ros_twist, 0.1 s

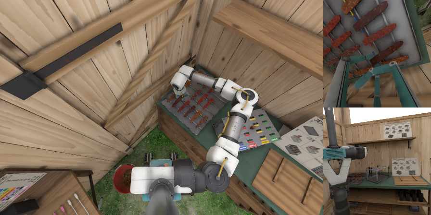R 585 -164 76, 19 -18 -96, 28 95 -13, 44, tips 0 -20 200, -38 -22 122, -18 11 200. Base. Camera 54 -8 1035, 41 0 -91, -1 -100 0

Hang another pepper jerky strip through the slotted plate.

twist: {linear: {x: -0.103, y: 0.031, z: 0.200}, angular: {x: -0.02, y: -0.01, z: 0.28}}
gripper: {position: 0.029}
thumb: {thumb_x: 0.000, thumb_y: 0.000, thumb_z: 0.000}
index: {index_x: 0.000, index_y: 0.000, index_z: 0.000}
middle: {middle_x: 0.000, middle_y: 0.000, middle_z: 0.000}
cmd_vel: {linear: {x: 0.000, y: 0.000}, angular: {z: 0.00}}
